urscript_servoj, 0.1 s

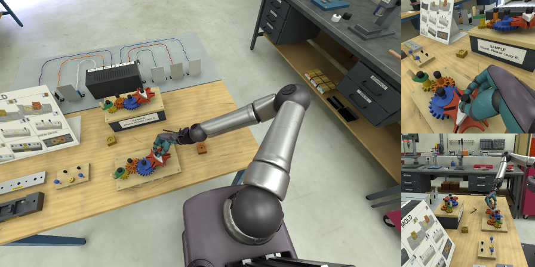R joints 36 83 56 115 8 -3 -46, 407 275 91, -38 59 -71, 84 54 0, 6, tips 16 32 124, 15 61 126, 6 45 63, -10 42 56, -22 41 51. Torso joints 765. Base. Camera 11 141 837, 53 -9 -85, -17 -99 0
servoj([0.6312, 1.4573, 0.9781, 2.0059, 0.1441, -0.0576, -0.8108])
rq_move(239)
set_thumb([0.016, 0.032, 0.124])
set_index([0.015, 0.061, 0.126])
set_middle([0.006, 0.045, 0.063])
set_ring([-0.010, 0.042, 0.056])
set_little([-0.022, 0.041, 0.051])
set_torso([0.765])
set_base([0.000, 0.000, 0.0000])

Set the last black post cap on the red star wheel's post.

servoj([0.6300, 1.4584, 0.9783, 2.0055, 0.1439, -0.0585, -0.8112])
rq_move(255)
set_thumb([0.017, 0.043, 0.121])
set_index([0.017, 0.049, 0.122])
set_ring([-0.011, 0.043, 0.056])
set_little([-0.021, 0.041, 0.051])
set_base([0.000, 0.000, 0.0001])
